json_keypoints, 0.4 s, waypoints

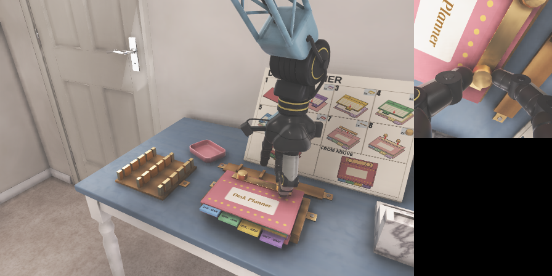R 789 -335 75, 0 0 -100, 82 57 0, 20, tips 0 -24 176, 30 94 177, 0 20 178, -30 104 173. Base. Camera 293 -522 450, 68 57 -46, 63 -77 -2
{"arm": {"points": [788.6, -335.5, 195.1, 772.5, -346.6, 75.1, 805.2, -323.8, 75.2], "thumb": [0.0, -23.6, 176.0], "index": [30.3, 94.3, 176.7], "middle": [0.0, 19.5, 178.0], "ring": [-30.3, 103.6, 173.1]}, "base": [0.0, 0.0, 0.000]}

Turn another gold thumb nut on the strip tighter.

{"arm": {"points": [789.3, -335.3, 196.2, 769.5, -349.0, 76.1, 810.2, -320.9, 76.4], "thumb": [0.0, -29.7, 175.2], "index": [30.3, 101.3, 173.7], "middle": [0.0, 27.0, 178.0], "ring": [-30.3, 107.3, 171.1]}}
